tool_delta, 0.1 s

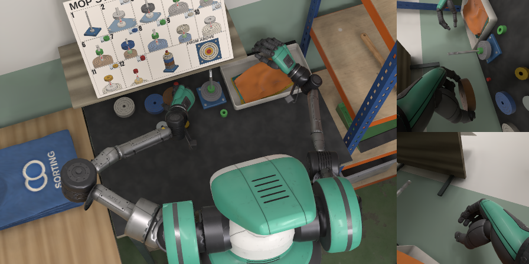R 146 1575 1011, -78 34 53, -24 -94 24, 20, tips 15 29 124, 21 64 125, 4 65 125, -12 64 122, -28 67 109. L -142 1539 818, -53 65 55, -72 0 -70, 46, tips 15 -6 125, 15 -89 125, 6 -45 63, -10 -42 56, -22 -42 50. Base. Camera 1709, -4 91 41, 100 4 0

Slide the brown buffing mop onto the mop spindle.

R500500500t500500500i500500500m500500500r500500500l500500500 L499474479503501501485t500482499i501518499r500500500l500500500 B500500500
